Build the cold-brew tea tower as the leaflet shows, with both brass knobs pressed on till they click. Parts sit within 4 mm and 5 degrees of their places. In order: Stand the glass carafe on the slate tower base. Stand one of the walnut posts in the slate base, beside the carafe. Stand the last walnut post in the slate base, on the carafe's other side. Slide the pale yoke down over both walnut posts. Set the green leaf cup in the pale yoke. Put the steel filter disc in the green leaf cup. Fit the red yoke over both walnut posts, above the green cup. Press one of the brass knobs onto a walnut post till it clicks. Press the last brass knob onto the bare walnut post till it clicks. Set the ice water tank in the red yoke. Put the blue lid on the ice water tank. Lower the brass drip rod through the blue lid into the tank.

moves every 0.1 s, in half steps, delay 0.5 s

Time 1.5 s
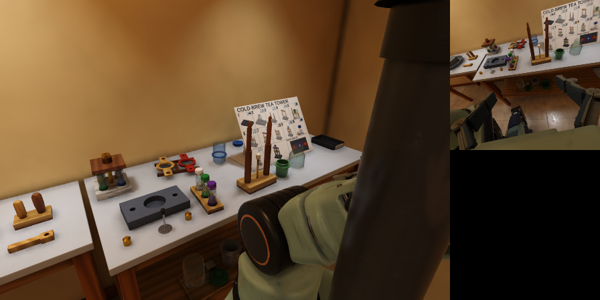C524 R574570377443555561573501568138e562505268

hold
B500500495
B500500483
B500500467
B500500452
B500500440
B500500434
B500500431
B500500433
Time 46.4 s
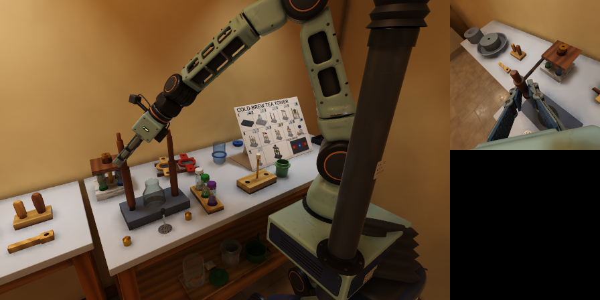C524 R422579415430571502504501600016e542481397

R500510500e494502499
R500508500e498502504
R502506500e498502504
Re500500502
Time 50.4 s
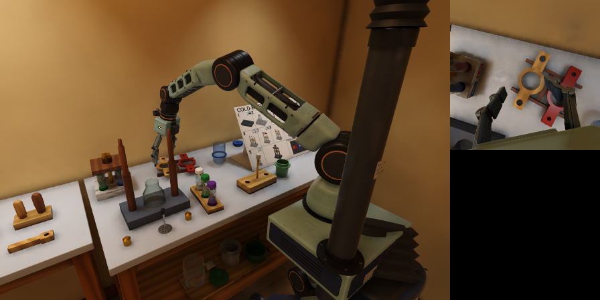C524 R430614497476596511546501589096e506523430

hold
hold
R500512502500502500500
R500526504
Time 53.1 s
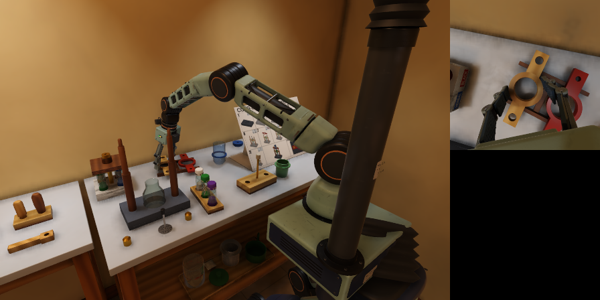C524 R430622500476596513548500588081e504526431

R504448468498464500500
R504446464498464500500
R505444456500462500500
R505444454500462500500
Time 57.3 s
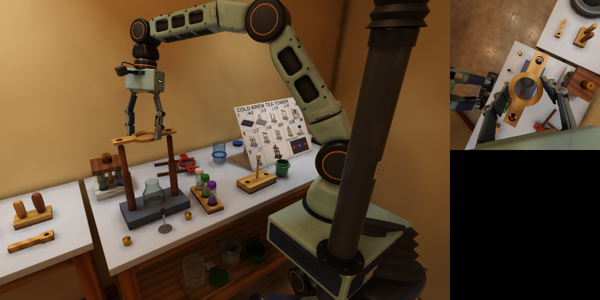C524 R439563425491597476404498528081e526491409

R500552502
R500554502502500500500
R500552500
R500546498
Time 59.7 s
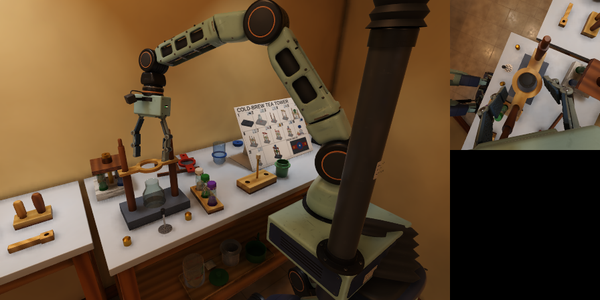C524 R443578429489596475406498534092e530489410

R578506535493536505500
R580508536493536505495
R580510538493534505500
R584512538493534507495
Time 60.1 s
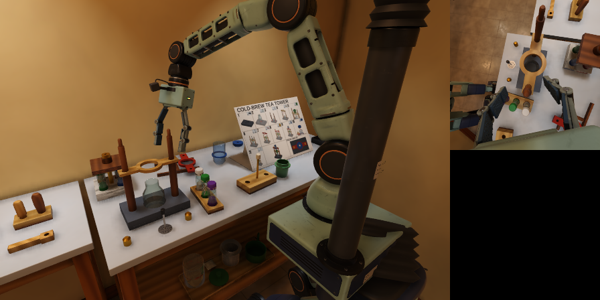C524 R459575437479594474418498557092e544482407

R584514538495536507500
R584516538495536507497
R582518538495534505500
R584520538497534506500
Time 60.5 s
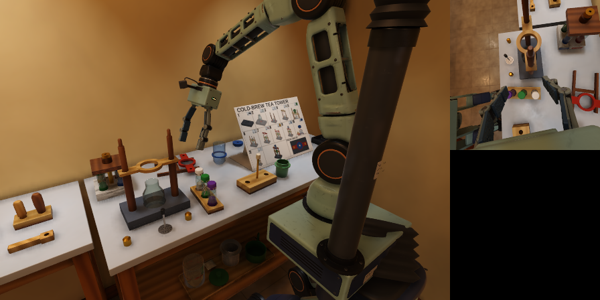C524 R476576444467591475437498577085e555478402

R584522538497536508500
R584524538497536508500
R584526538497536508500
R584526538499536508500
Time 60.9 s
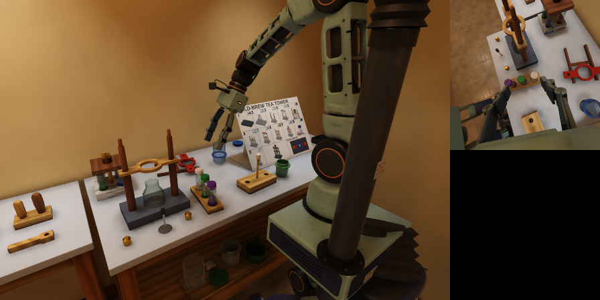C524 R494579453455588482460498591077e564476398

R584526538501534508500
R584528536501534508500
R584530536499536508500
R582532538499536508500
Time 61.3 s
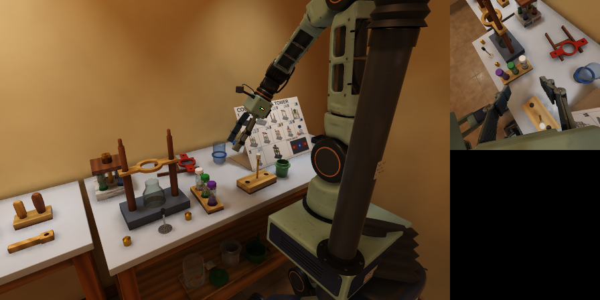C524 R513584461446584493485499599077e568476396

R582534538501536508500
R580534536503536506500
R577532533503536506500
R577532533503536506500
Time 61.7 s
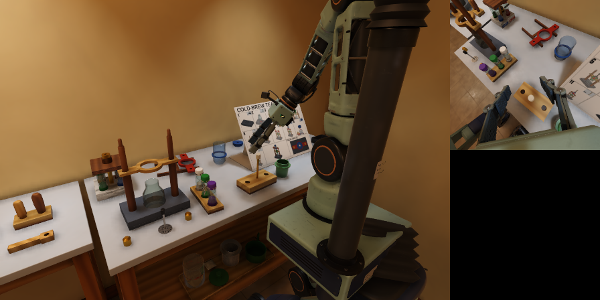C524 R531590469440580508512499599077e570476399

R567530530503532506500
R556526525504526504500
R540518517502520502500
R527510511502514502500
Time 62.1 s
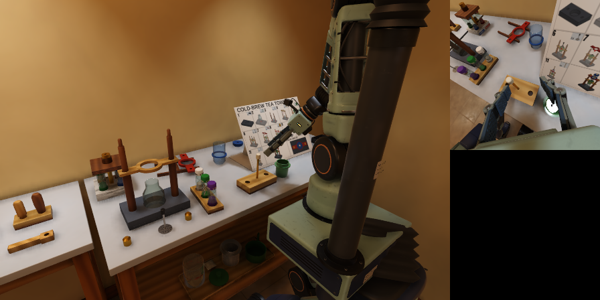C524 R549597477439575525538500592077e571478408

R513506506
R506502503
hold
R500500500
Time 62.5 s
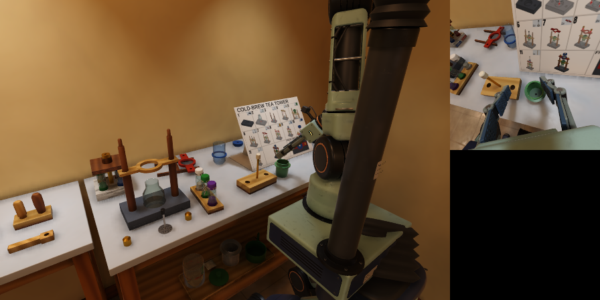C524 R563603483443571540557500582077e574481416

hold
R500500500500502500500
hold
hold
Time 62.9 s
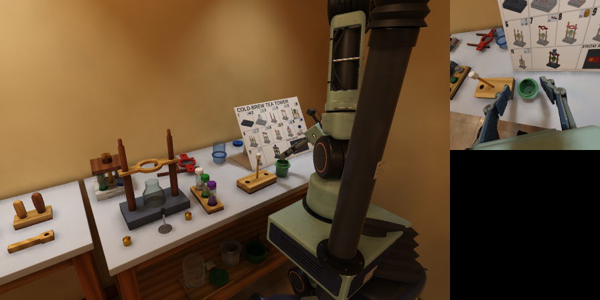C524 R565604484444571543561500579077e574481418

hold
R498508502
R495516505
R491526509500500498500
R487534511
R487534509
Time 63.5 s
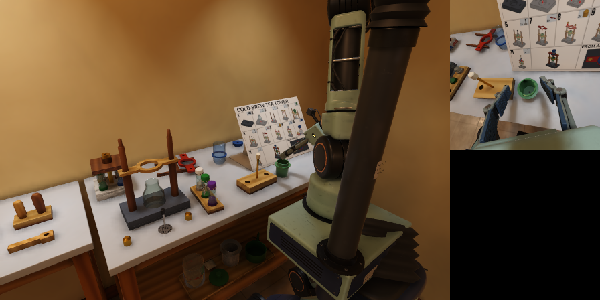C524 R565604484444571544561500579077e574481417

R491526507
R493518505
R496512504
hold
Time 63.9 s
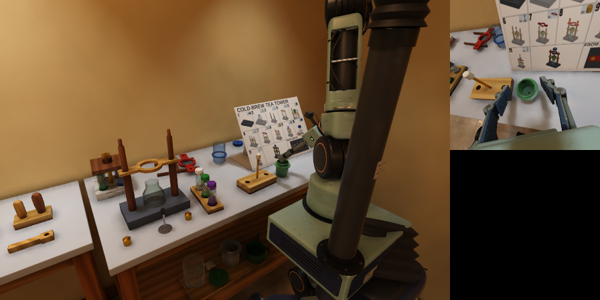C524 R563609486445571544561499579077e574484423

hold
R500500500498500500468
hold
hold
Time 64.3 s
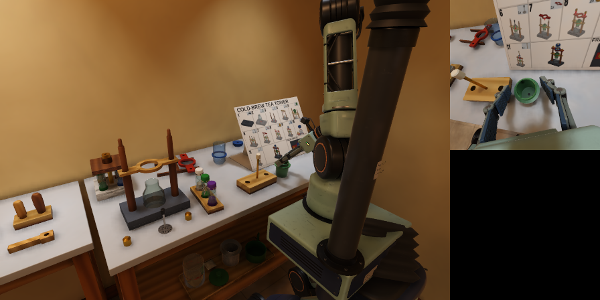C524 R562614487445571544561499579077e573486428

hold
hold
hold
hold
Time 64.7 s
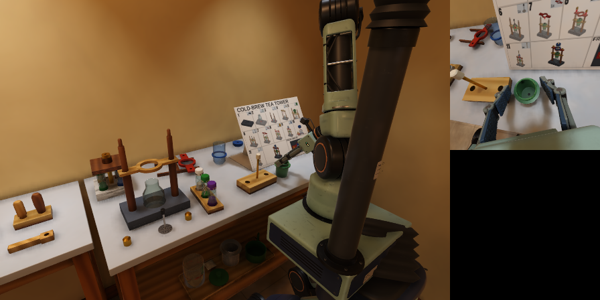C524 R562614487445571543561500579069e573486428

hold
R500488500
R496474500
R482452498502496500500
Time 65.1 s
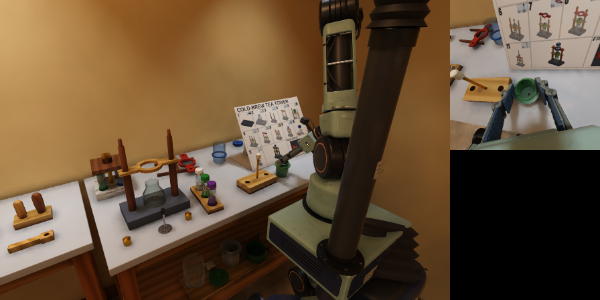C524 R562614487445571543561500579053e573486428

R464438494502492500500
R443428491500486500500
R427428487500482500500
R417430486500480500500
R413434484500478502500
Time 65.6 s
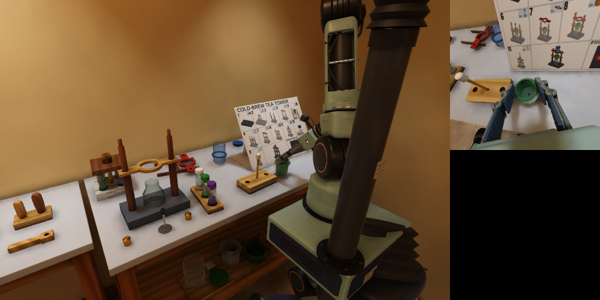C524 R560609487444571543561500580053e573483422

R411438484500478502500
R410440481502478502500
R410444479502480502500
R408446479500480502500
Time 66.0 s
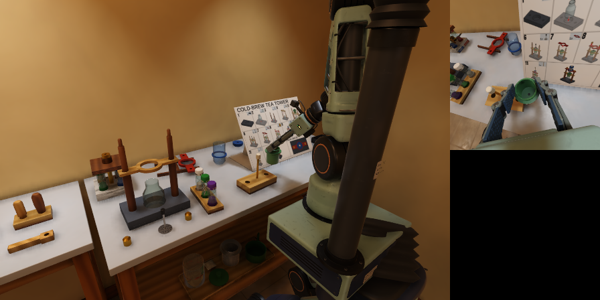C524 R545593484440572536551499586053e571477404

R404450477500480500500
R404452475500480502500
R404454475500482502500
R402454475500480502500
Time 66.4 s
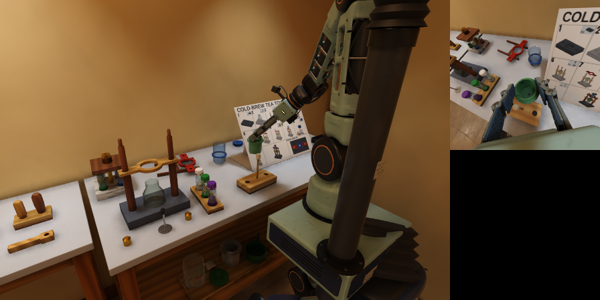C524 R526580480435572526536499593053e571475394

R403458471500480502500
R405464471500480502500
R401466466502480502500
R401470464500482502500
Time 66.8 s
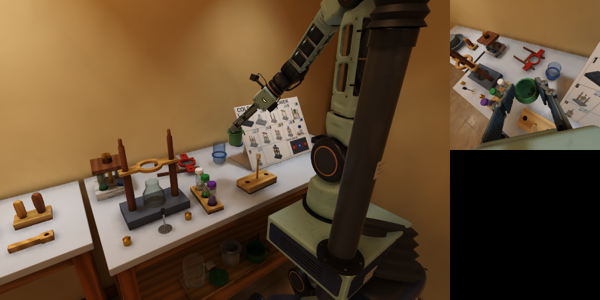C524 R505570475433572516522500597053e570475390

R402472460500482500500
R402478458500480500500
R403484452500478502500
R406490447500480502500
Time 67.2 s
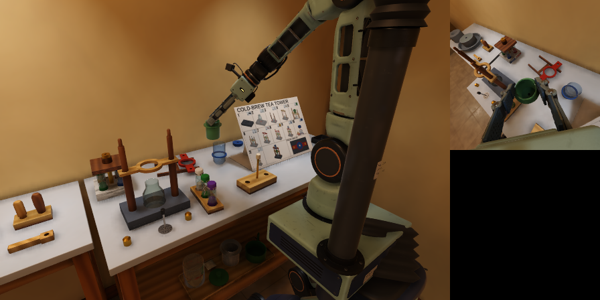C524 R484562468431572505507499600053e567475393

R412500439500480502500
R420508430500480502500
R431520421500478502500
R445528415500478502500
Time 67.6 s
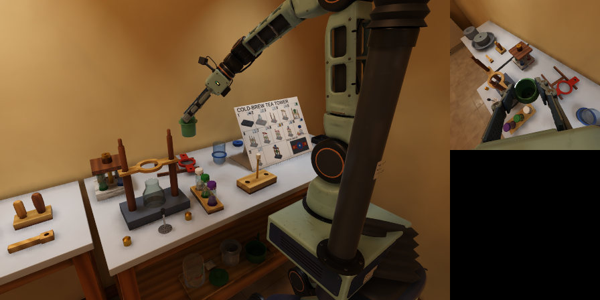C524 R462557459431572495492500600053e561477398

R467532420500480502500
R484530430500484500500
R496522449500488500500
R500516464500492500500
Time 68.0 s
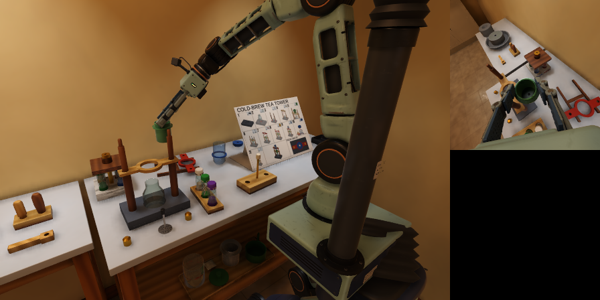C524 R444559444433572484477500597053e554478402

R502508482500496500500
R503502492
hold
R500500500
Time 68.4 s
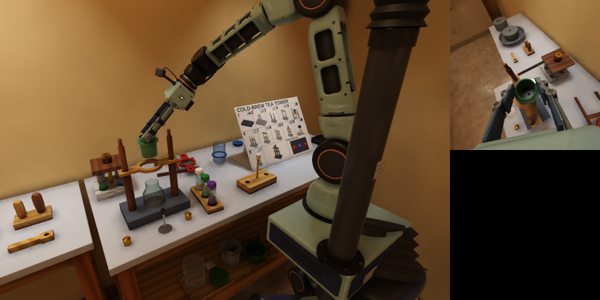C524 R439565429435572476465499594053e551479402

hold
hold
hold
R502504498
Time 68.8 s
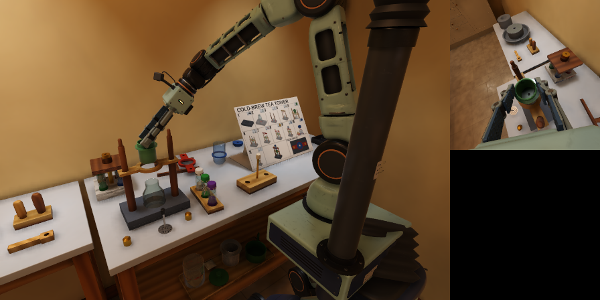C524 R439566426435572475463499593053e551479401

R502510498
R502514498
R502516498
R502520498
R500526500
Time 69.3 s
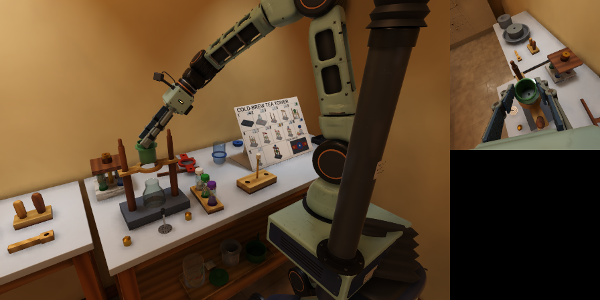C524 R439566426435572475463499593053e551479401

R500536500
R500544500
R500542500
R502534500
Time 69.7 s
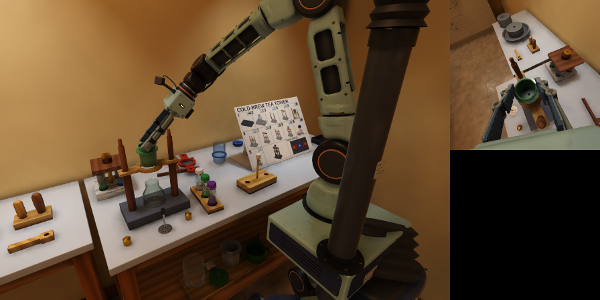C524 R440570426435572475463499593053e550479402

R502520500
R500512500
hold
hold
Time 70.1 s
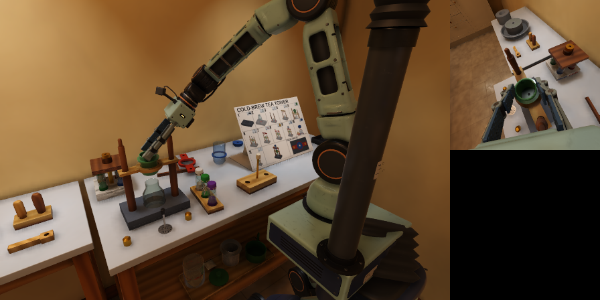C524 R439579426435572475463500593053e547481406

hold
R500502500500498498511
hold
R500500500500500500500
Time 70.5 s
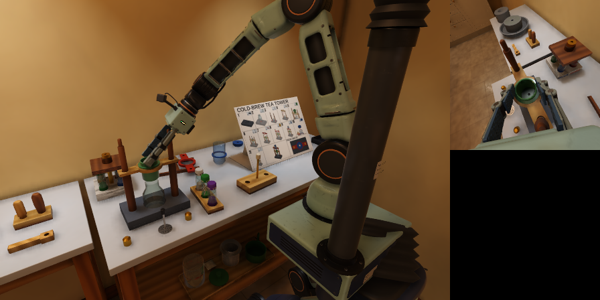C524 R439582426435572475463500593053e546481407

hold
R504496502
R511488505
R514472504500498500500
R512456499500496500500
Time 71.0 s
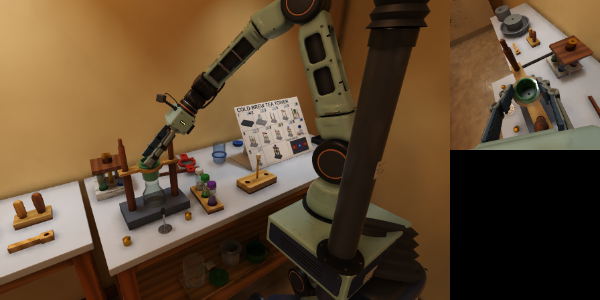C524 R439582426436572474462500593064e546481407

R506450485500494502500
R500450462500492502500
R505470442500492502484
R516504433500494502500
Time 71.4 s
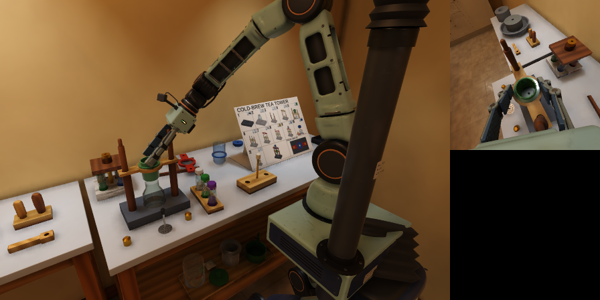C524 R441580427436572474463500593064e548480405

R528538435498496502474
R537566442498496500500
R542586454498496500500
R542594469498496502500
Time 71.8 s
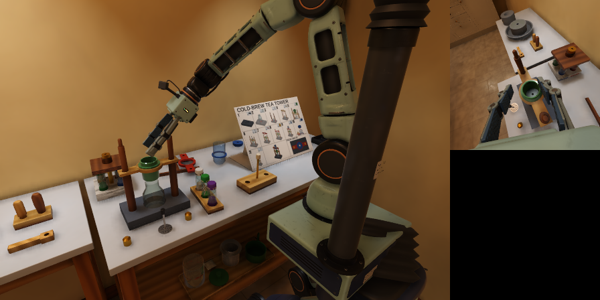C524 R442570421436571471458499591064e553478400

R541592481498496502500
R533580492500496502500
R525562495500496504500
R516542498
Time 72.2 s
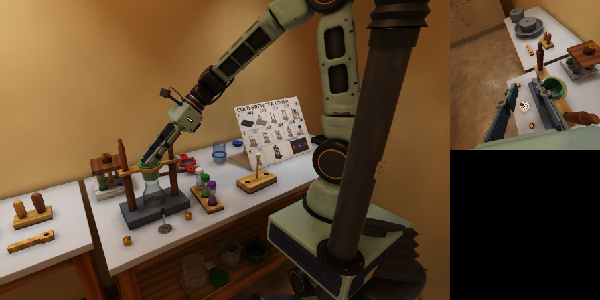C524 R449580408436571469455500589038e554478398

R510526499
R504512498500500500500
R502506498
hold
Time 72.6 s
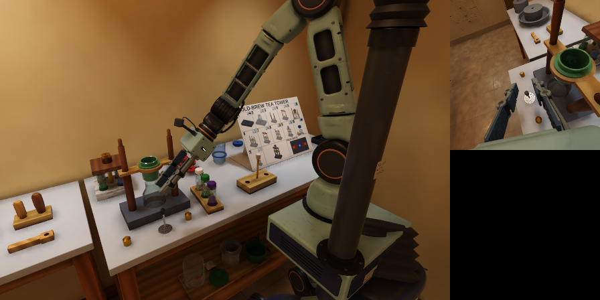C524 R456598404435569466453500588038e548481406

R500500500
hold
hold
hold
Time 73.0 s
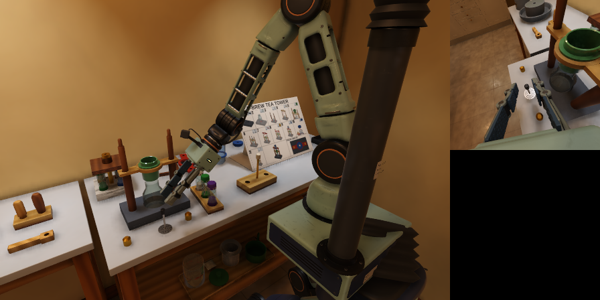C524 R458603404435567466453499588038e546482408

R496506500
R492516497
R487528492498498500500
R483534490
R483532492
R487526494
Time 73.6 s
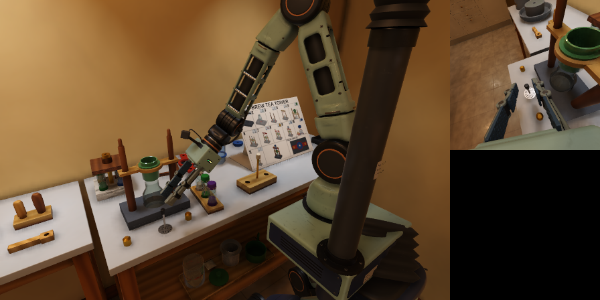C524 R458603404435568466453499588038e545482409

R491518495
R494512497
hold
hold
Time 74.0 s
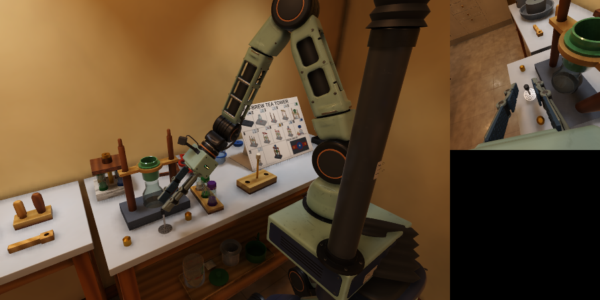C524 R455609403435567464452500588038e539486414

R502500500500500500462
hold
R500500500
hold
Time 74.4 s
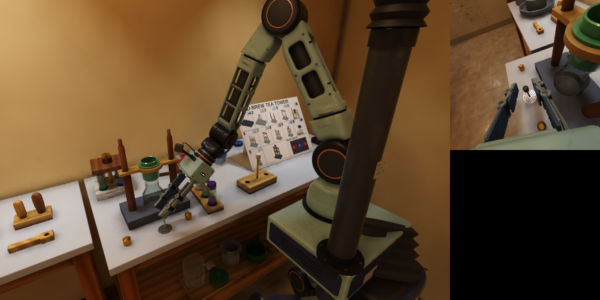C524 R452613402435567464452500588038e536488416

hold
hold
hold
hold
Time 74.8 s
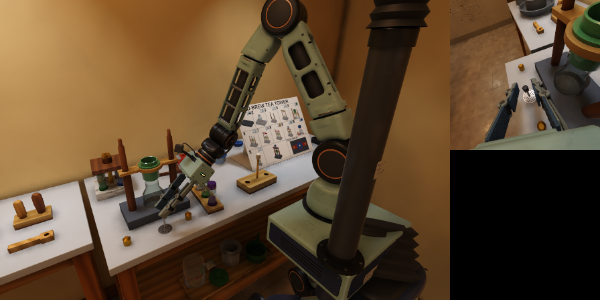C524 R453613402435567465452500588023e536488416

R500488500
R500474500
R500448502
R499428506500498502500
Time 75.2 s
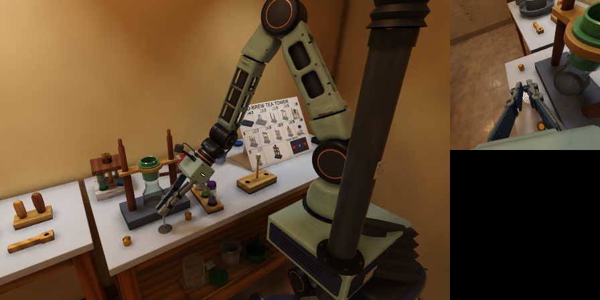C524 R453613402435567465452500588013e536488416

R499408510
R498398514500496500500
R496392520500494500500
R493394523
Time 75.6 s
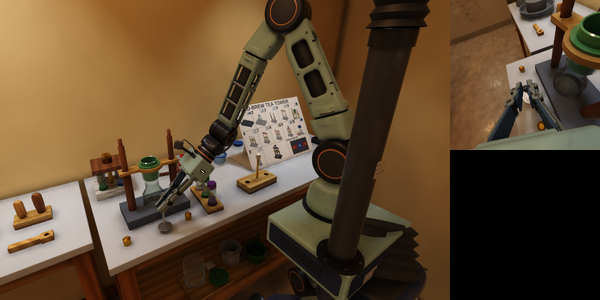C524 R453607402435567465452500588013e541485412

R491396529498496500500
R484402536498494500500
R472416549
R463438556500496500500
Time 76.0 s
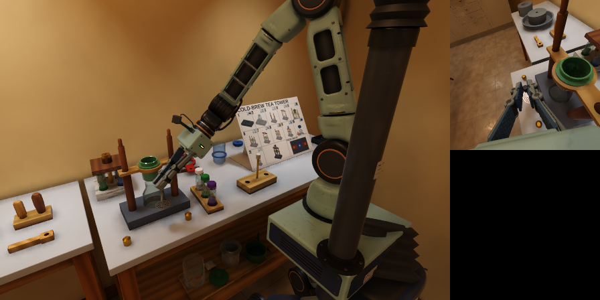C524 R453586405436568463449499586013e553478400

R457464559500496502500
R457490555
R465502542500498502500
R477504527
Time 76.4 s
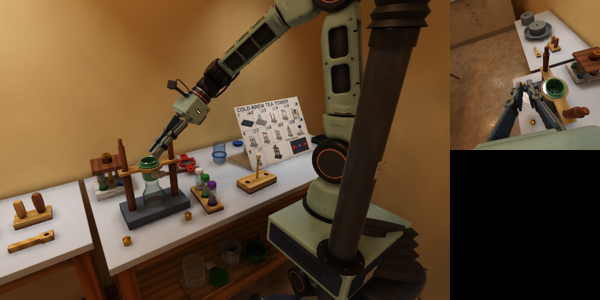C524 R450565413438568461447500585013e557477397

R486502515
R493500505
R498500502
hold
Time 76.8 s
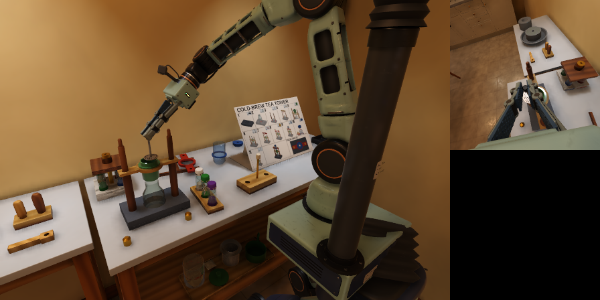C524 R442561424439568459444500583013e550480406

hold
hold
hold
R500506500
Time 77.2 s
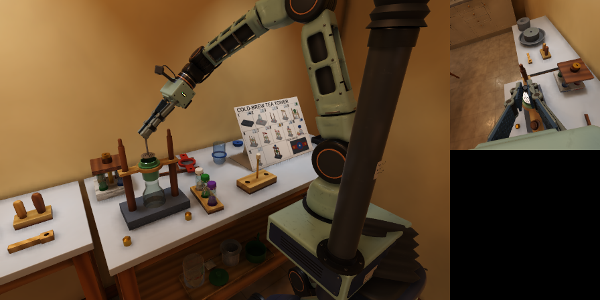C524 R440561426439568459444500583013e548481407

R500512500
R500516500
R502518500
R502526500
R500534500
R500544500
R500552500
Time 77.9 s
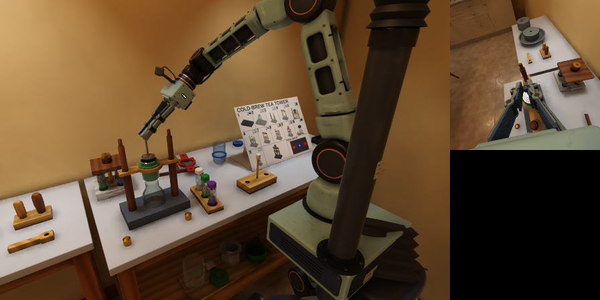C524 R440563426439568459444500583013e548481408

R500550500
R500542500
R500526500
R502514498
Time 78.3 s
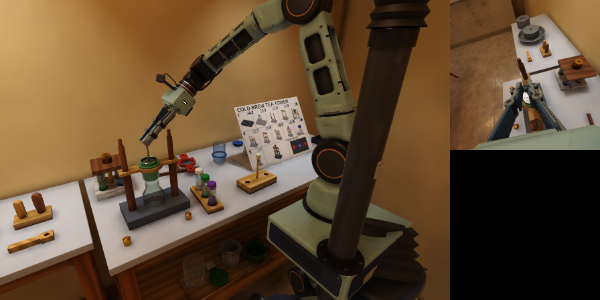C524 R440569426439568459444500583013e546482410

R500506500
R500502500
hold
hold
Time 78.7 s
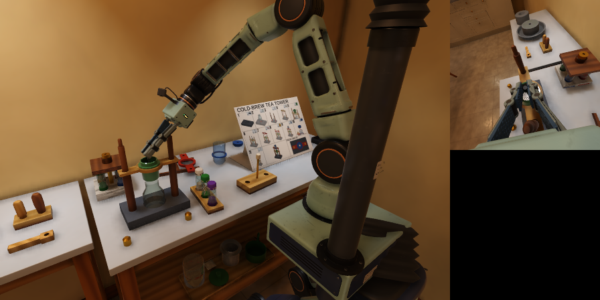C524 R440579427439568459444500583013e543484414

R500502500500500500510
R500502500500500500509
hold
hold
R504494502
